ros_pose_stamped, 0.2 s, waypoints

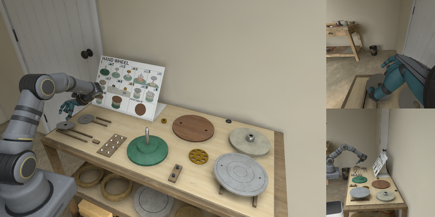R 450 143 88, -66 30 -69, 47 88 -7, 42, tips 12 2 100, 13 77 100, 5 37 62. Base. Camera -245 -555 701, 81 21 -55, 26 -97 2
pose: {position: {x: 0.4500, y: 0.1433, z: 0.0879}, orientation: {x: -0.237, y: -0.889, z: -0.065, w: 0.386}}
gripper: {position: 0.0423}
thumb: {thumb_x: 0.0123, thumb_y: 0.0018, thumb_z: 0.0996}
index: {index_x: 0.0128, index_y: 0.0769, index_z: 0.1003}
middle: {middle_x: 0.0051, middle_y: 0.0366, middle_z: 0.0624}
base: {forward: 0.0000, left: 0.0000, turn_left: 0.000}

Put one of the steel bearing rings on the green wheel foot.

pose: {position: {x: 0.4543, y: 0.1464, z: 0.0872}, orientation: {x: -0.203, y: -0.890, z: -0.056, w: 0.405}}
gripper: {position: 0.0426}
thumb: {thumb_x: 0.0133, thumb_y: 0.0012, thumb_z: 0.0994}
index: {index_x: 0.0129, index_y: 0.0771, index_z: 0.1003}
middle: {middle_x: 0.0051, middle_y: 0.0364, middle_z: 0.0629}
